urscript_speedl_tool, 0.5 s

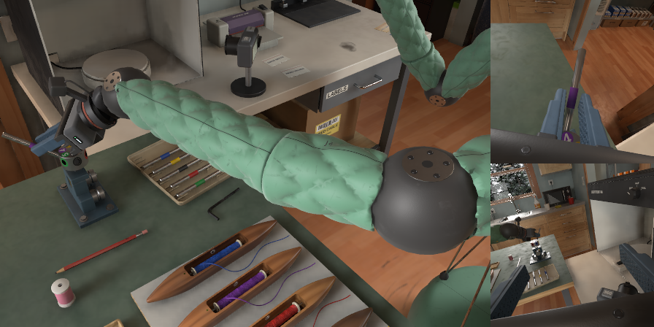R 139 320 1145, -92 7 -38, -38 -2 92, 110. L -378 491 650, -86 51 -2, -6 -7 100, 17. Camera 643, 0 64 77, 100 0 0

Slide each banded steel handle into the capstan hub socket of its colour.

speedl(in_tool([0.000, 0.000, 0.000, 0.00, 0.00, 0.00]), a=5) # right
rq_move(0) # right
speedl(in_tool([-0.027, 0.008, -0.089, 0.03, -0.07, -0.05]), a=5) # left
rq_move(216) # left
